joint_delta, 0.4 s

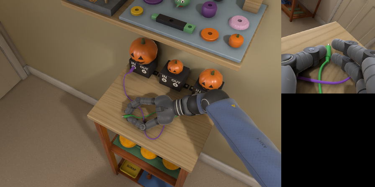R joints 72 28 -89 70 -42 47 101, 852 73 20, -25 89 -38, 82 40 40, 8, tips 0 -14 176, 15 15 178, -15 17 179. Torso joints 654. Base. Camera 415 -138 864, 53 21 -82, 33 -95 -3

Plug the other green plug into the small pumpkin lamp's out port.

R499501494503513496472492t500501501i500494500m500496499 B500500500
